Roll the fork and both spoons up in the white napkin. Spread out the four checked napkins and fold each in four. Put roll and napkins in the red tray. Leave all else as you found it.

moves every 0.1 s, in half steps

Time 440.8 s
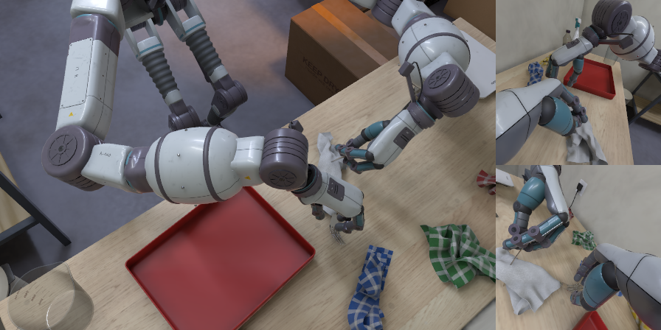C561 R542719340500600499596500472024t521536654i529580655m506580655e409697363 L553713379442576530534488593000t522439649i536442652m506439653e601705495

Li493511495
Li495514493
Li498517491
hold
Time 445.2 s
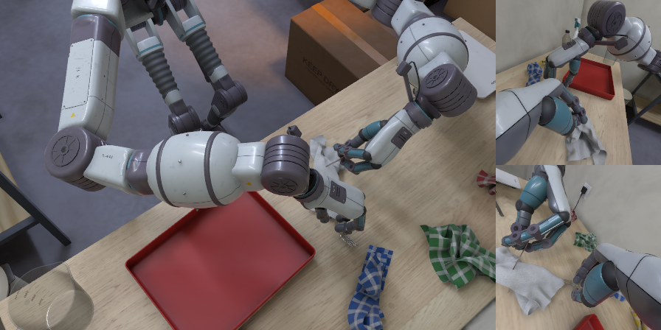C561 R543720339500600499598500480011t521543654i529574655m506574655e411698363 L551713379442576530534488593000t521435647i535444651m505436654e601705495

R513510491500474500500t500505500i500493500m500494500 L482494498t499506501i497496502m500502499e502492498
R515510491500472500500t500505500i500493500m500494500 L480494498t499512503i499494503m501500500
R513510491500472500500t500505499m500494499 L482496498t499513503i501494503m500500501
R513512491500474500500t500508498i500494498m500497499 L482496498i501493503
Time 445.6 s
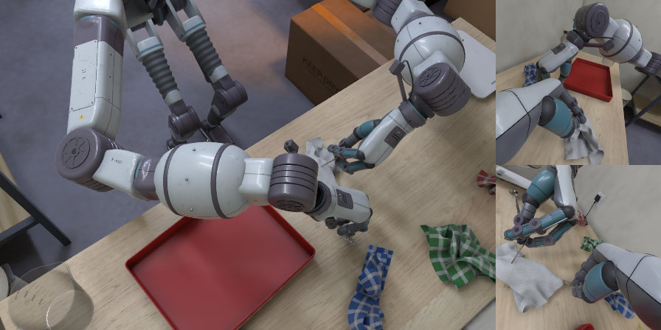C561 R546723337500600499600500500000t522549654i529566655m506566655e416699363 L547712379442576530534488593000t519438647i532441653m505436654e601704494

R513510491500476500500t502518493i500487494m501494497 L484496498t498512503i502493503m500499501
R511508493500480500500t503525490i499482492m501493496 L486496499
R508506497500484500500t502516494i499488495m500496498e520492500 L488496499t497511503i503492503m500498501
R506504497500490500500t501507497i500493497m499500500e512494501 L492496499t497511502i503491502
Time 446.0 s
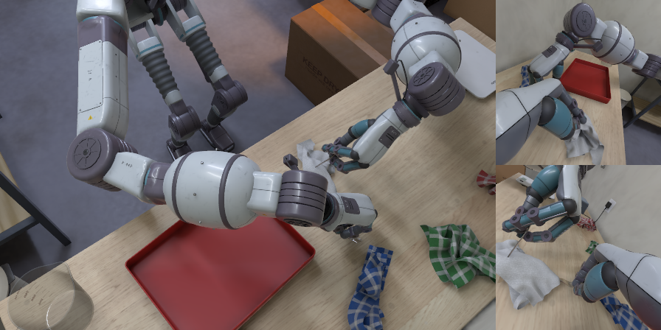C561 R549725336500600500599500515000t520553652i529565655m506562653e421700364 L544711379442576531534488593000t519439646i533442654m504437654e600704493

Rt501499499i501498499m500503501 Lt496512502
Li503490503
Ri500499500
L500500500
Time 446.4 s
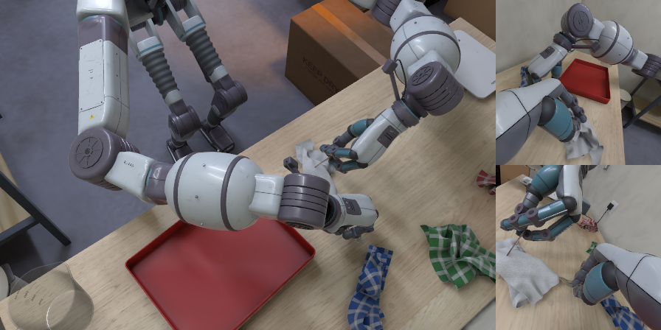C561 R549725335501600500599500517000t520550652i530565654m506565653e422699364 L544711379442576530534488593000t519441645i534439654m505438654e600704493

Li500498501
Rt501502500i500498499 Lt500494498i498507498m500502499
Lt501508503i497501500m500499501
Lt501510502i497500500m500499500
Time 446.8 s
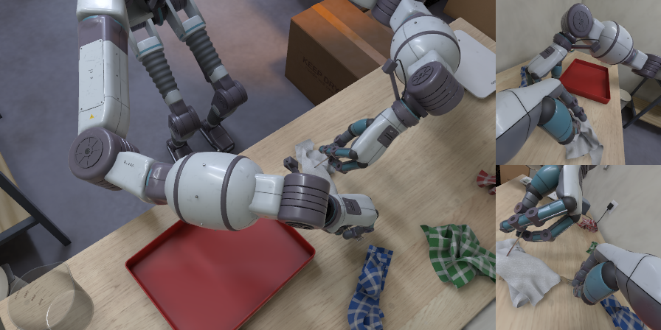C561 R549725335501600500599500517000t520550652i530565655m506565654e422699364 L544711379442576530534488593000t516448648i534436655m504436655e600704493

Lt500509502
Lt501503501
Lt502502502i499501500m501500500
hold
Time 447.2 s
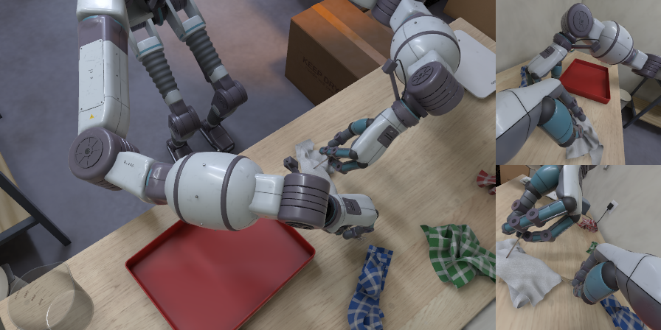C561 R549725335501600500599500517000t520551652i530565654m506565654e422699364 L544711379442576530534488593004t517458651i532434656m504435655e600704493

Lt502500501i499501499
Lt502498500i499501499
Lt502497501
hold
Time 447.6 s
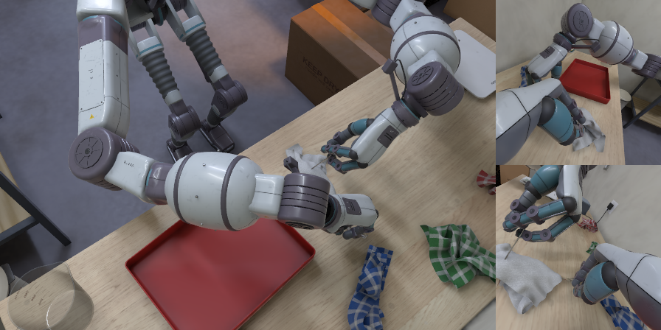C561 R549725335501600500599500517000t520551652i530565655m506565654e422699364 L544711379442576530534488593000t520458652i530440654m505435655e600704493

Lt501498501m500501500
Ri500498500 Lt501496500m500501499
Lt501495500
Rt501502500i500497499 Lt501495500i500496501
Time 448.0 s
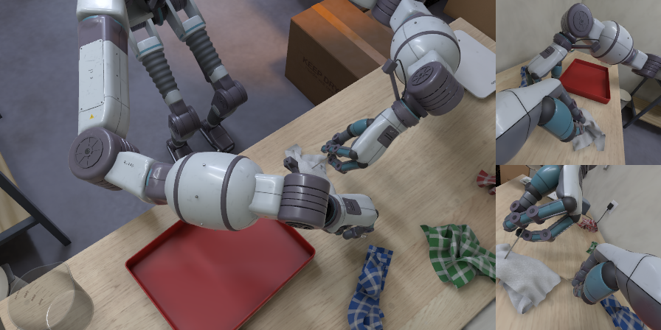C561 R549725335501600500599500517000t520551652i530565655m506565654e422699364 L544711379442576530534488593000t520455653i530440654m505436655e600704493

Lt501495500m501500500
Lt501494500
Lt501495499i500499500m500501500
Lt501497499i500498500
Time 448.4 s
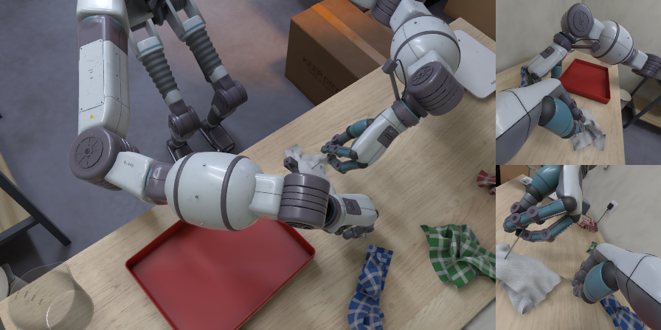C561 R549725335500600500599500517000t520551653i530565655m506565654e422699364 L544711379442576530534488593000t520453654i530439654m506436655e600704493

Lm500501500
hold
Lt501496498i500498500
hold
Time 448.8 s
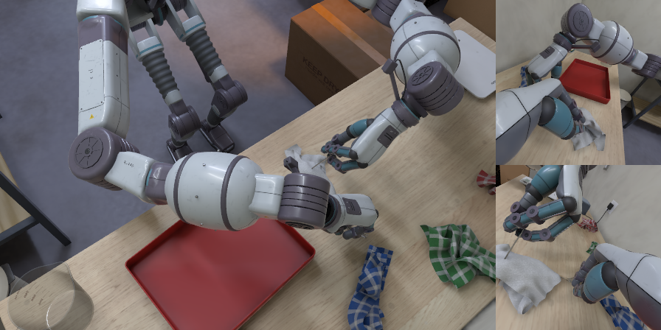C561 R549725335501600500599500517000t520551653i530565655m506565654e422699364 L544711379442576530534488593000t520453653i530439654m506436655e600704493

Lm500501499
Lt501495499i500498500
hold
hold
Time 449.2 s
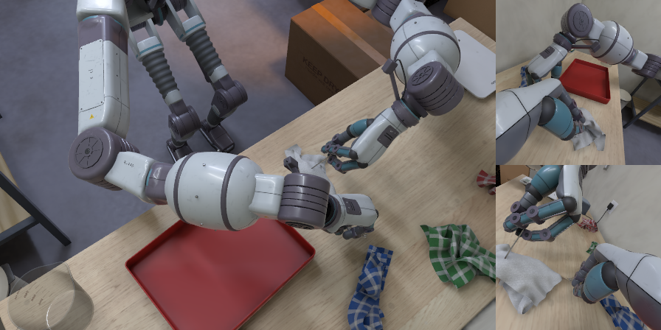C561 R549725335501600500599500517000t520551653i530565655m506565654e422699364 L544711379442576530534488593000t520453653i530439654m506437654e600704493

Lt501496499
Li501498500
hold
Li501497500
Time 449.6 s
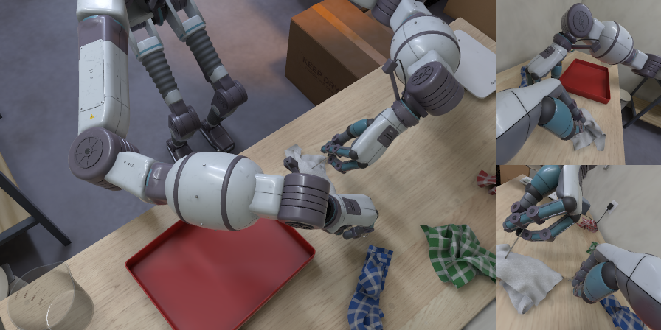C561 R549725335501600500599500517000t520551653i530565655m506565654e422699364 L544711379442576530534488593000t520453653i530440654m506437654e600704493

Lt500496498i500497500
Li500497500
Li500497500
Lt501497499i500497500
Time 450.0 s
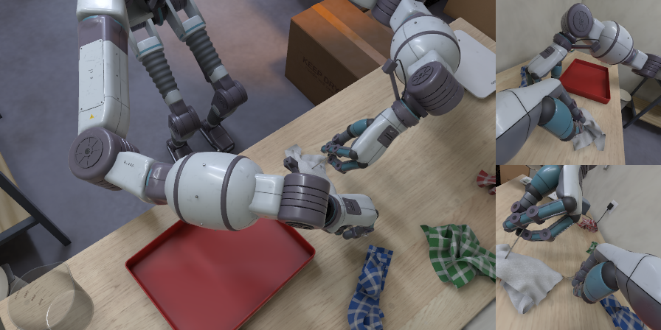C561 R549725335501600500599500517000t520551653i530565655m506565654e422699364 L544711379442576530534488593000t520453653i530439654m506437654e600704493

hold
hold
Li501497500
Li501497500
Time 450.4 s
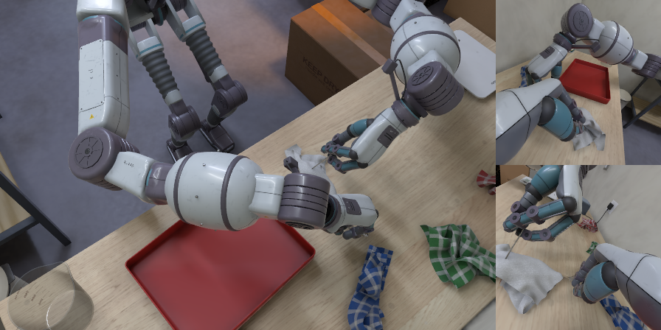C561 R549725335501600500599500517000t520551653i530565655m506565654e422699364 L544711379442576530534488593000t520453653i530439654m506437654e600704493

Li501497500
Li500497500
Li500497500
Li500497500
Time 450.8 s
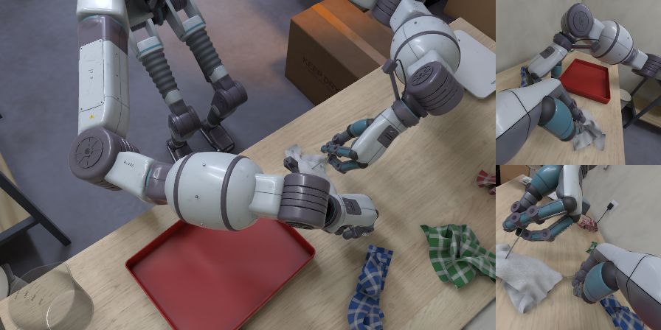C561 R549725335501600500599500517000t520551653i530565655m506565654e422699364 L544711379442576530534488593000t520453653i530440654m506437654e600704493

hold
hold
hold
Lt500497499
hold
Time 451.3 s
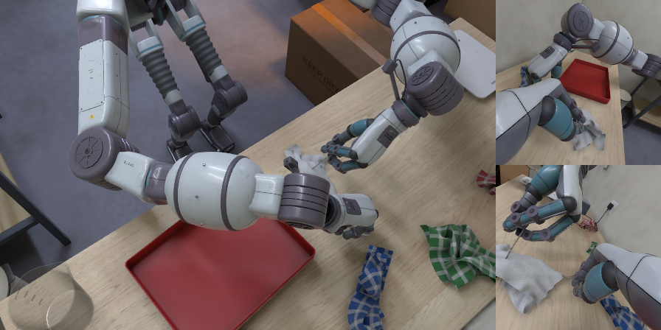C561 R549725335501600500599500517000t520551653i530565655m506565654e422699364 L544711379442576530534488593000t520453653i530440654m506437654e600704493

hold
hold
hold
hold
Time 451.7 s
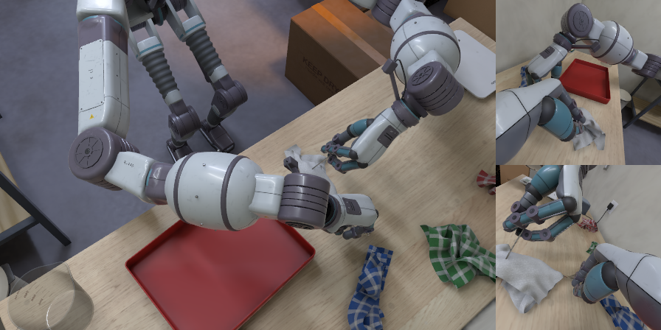C561 R549725335501600500599500517000t520551653i530565655m506565654e422699364 L544711379442576530534488593000t519453652i530440654m506437654e600704493

hold
hold
hold
hold
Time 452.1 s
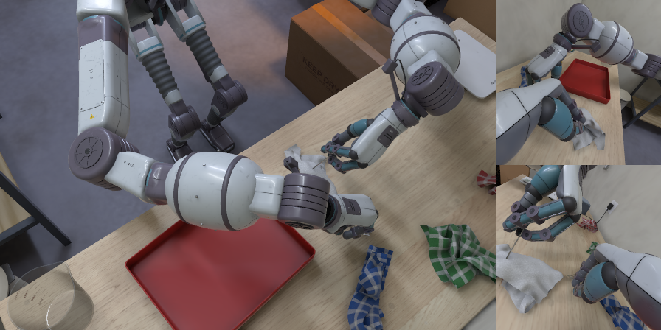C561 R549725335501600500599500517000t520551653i530565655m506565654e422699364 L544711379442576530534488593000t519453652i530440654m506437654e600704493

hold
hold
hold
hold
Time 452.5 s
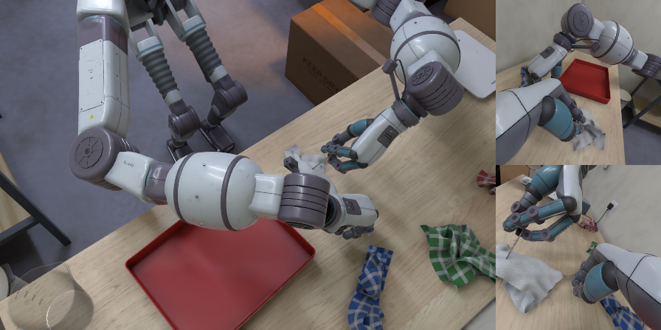C561 R549725335501600500599500517000t520551653i530565655m506565654e422699364 L544711379442576530534488593000t519453652i530440654m506437654e600704493

hold
hold
hold
hold
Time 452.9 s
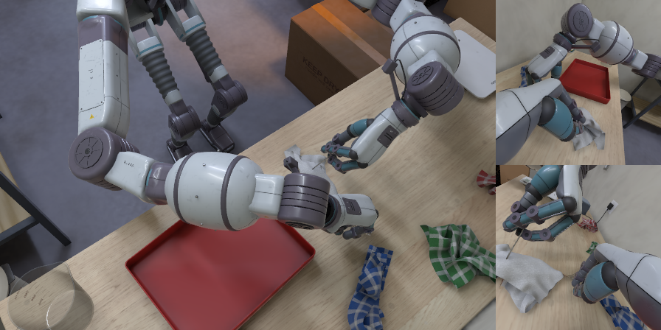C561 R549725335501600500599500517000t520551653i530565655m506565654e422699364 L544711379442576530534488593000t519453652i530440654m506437654e600704493

hold
hold
hold
Rt501503499i499497499
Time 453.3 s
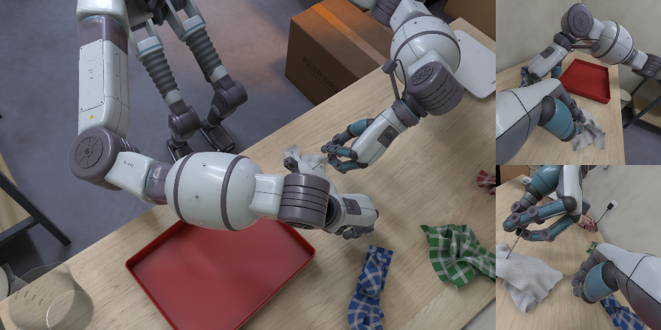C561 R549725335501600500599500517000t520551653i530565655m506565654e422699364 L544711379442576530534488593000t519453652i530440654m506437654e600704493

hold
hold
Ri500497499
hold
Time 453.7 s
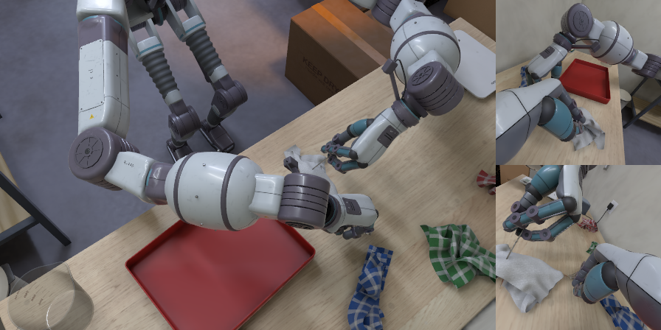C561 R549725335501600500599500517000t520551652i530565655m506565654e422699364 L544711379442576530534488593000t519453652i530440654m506437654e600704493

Rt501502499
hold
Ri500498499
hold
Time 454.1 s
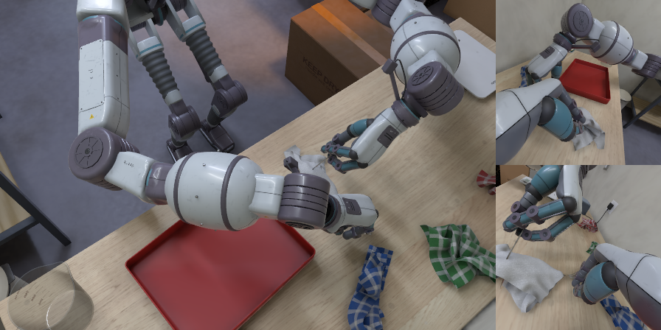C561 R549725335501600500599500517000t520551652i530565655m506565654e422699364 L544711379442576530534488593000t519453652i530440654m506437654e600704493

Rt501502500
hold
hold
hold
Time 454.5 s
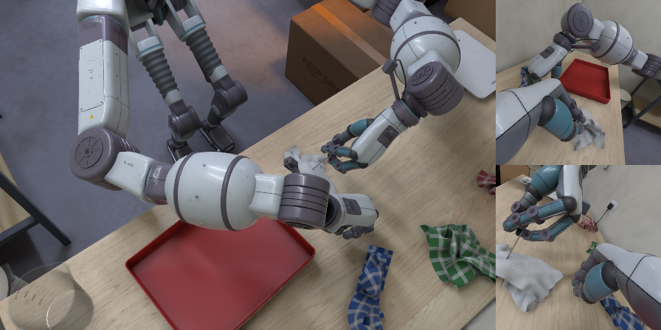C561 R549725335500600500599500517000t520551653i530565655m506565654e422699364 L544711379442576530534488593000t519453652i530440654m506437654e600704493

hold
hold
hold
hold
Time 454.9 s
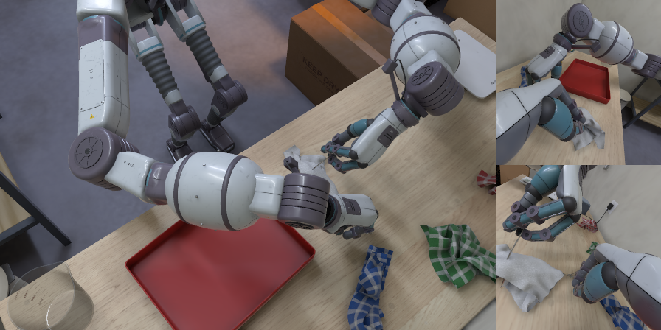C561 R549725335501600500599500517000t520551653i530565655m506565654e422699364 L544711379442576530534488593000t519453652i530440654m506437654e600704493

hold
hold
hold
hold
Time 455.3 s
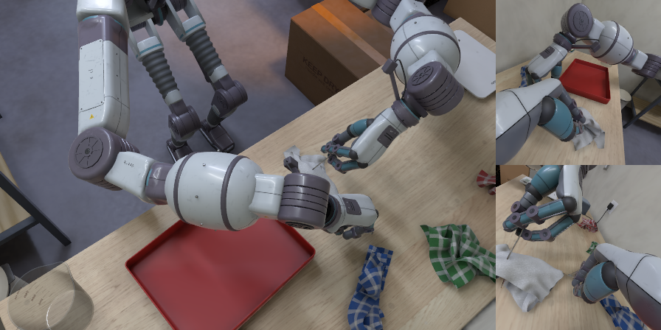C561 R549725335501600500599500517000t520551653i530565655m506565654e422699364 L544711379442576530534488593000t519453652i530440654m506437654e600704493

hold
hold
hold
Li500497500
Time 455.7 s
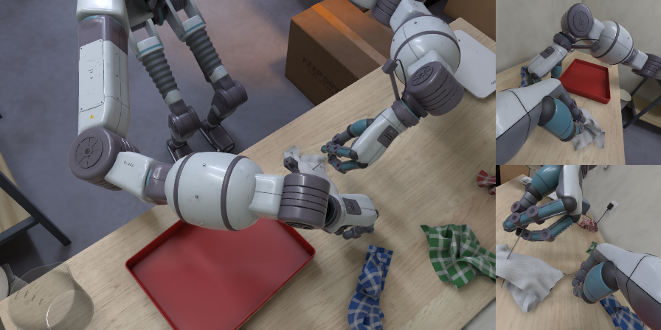C561 R549725335501600500599500517000t520551653i530565655m506565654e422699364 L544711379442576530534488593000t519453652i530440654m506437654e600704493

hold
hold
Ri500497499
Li501497500
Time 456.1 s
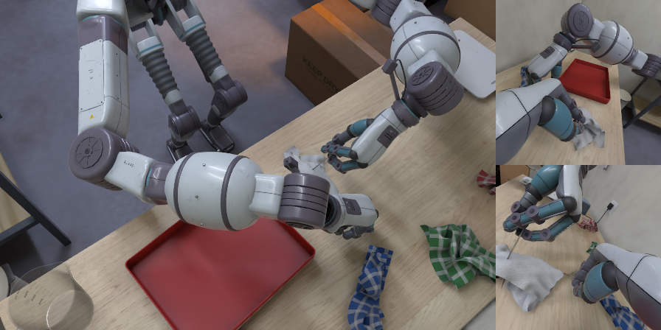C561 R549725335501600500599500517000t520551653i530565655m506565654e422699364 L544711379442576530534488593000t519453652i530440654m506437654e600704493

Li501497500
hold
Li500497500
Li500497500
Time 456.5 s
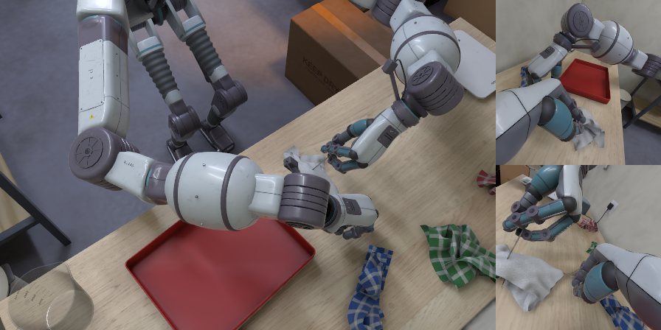C561 R549725335501600500599500517000t520551653i531565654m506565654e422699364 L544711379442576530534488593000t519453652i531440654m506437654e600704493

Li500497500
Li500497500
Li500497500
hold
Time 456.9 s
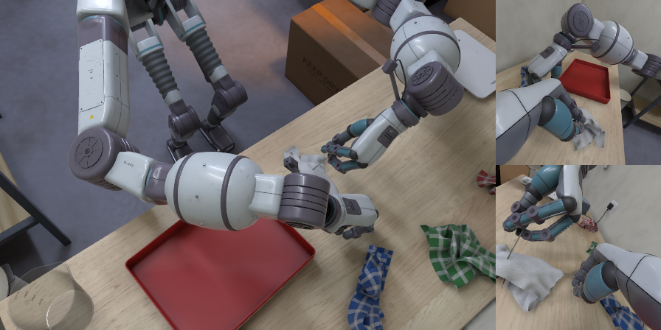C561 R549725335501600500599500517000t520551653i531565654m506565654e422699364 L544711379442576530534488593000t519453652i530440654m506437654e600704493

hold
hold
hold
Rt501503499i499497499
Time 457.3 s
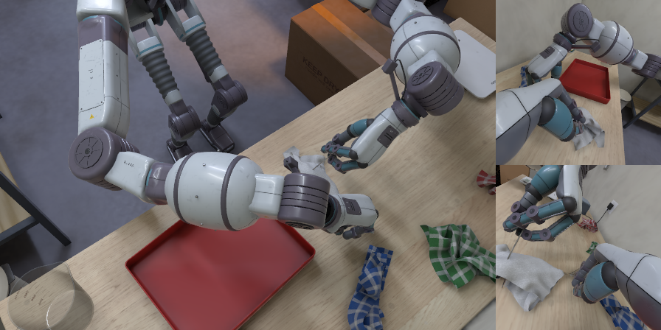C561 R549725335501600500599500517000t520551653i531565654m506565654e422699364 L544711379442576530534488593000t519453652i530440654m506437654e600704493

hold
Rt501502499
hold
hold
